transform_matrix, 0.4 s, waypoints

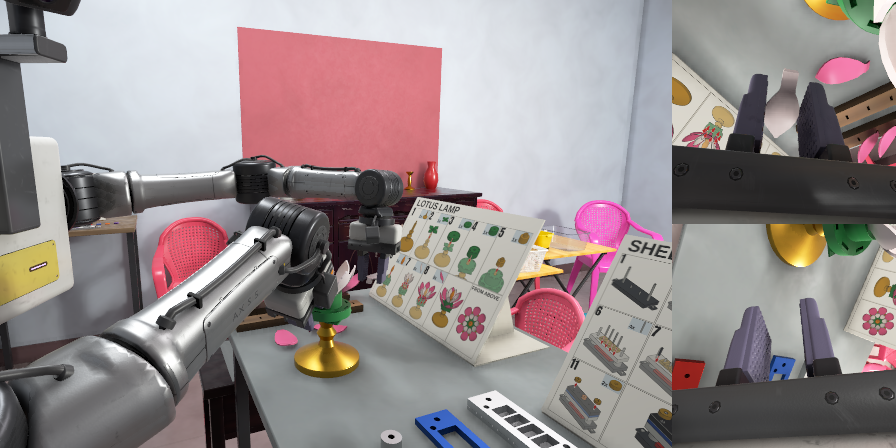R 526 -19 952, 4 65 -76, 37 70 62, 27. L 637 227 929, -7 -6 -100, -95 31 5, 27. Base. Camera 582 -596 1178, -2 98 -17, 100 2 0
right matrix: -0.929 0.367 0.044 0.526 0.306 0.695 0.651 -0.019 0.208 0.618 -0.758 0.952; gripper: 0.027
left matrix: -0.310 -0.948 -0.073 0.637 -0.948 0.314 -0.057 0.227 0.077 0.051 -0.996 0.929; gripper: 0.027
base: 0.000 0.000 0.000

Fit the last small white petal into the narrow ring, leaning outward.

right matrix: -0.922 -0.372 0.108 0.487 -0.207 0.707 0.676 0.016 -0.328 0.601 -0.729 0.978; gripper: 0.017
left matrix: -0.869 -0.472 -0.151 0.597 -0.459 0.881 -0.115 0.222 0.187 -0.030 -0.982 1.001; gripper: 0.000
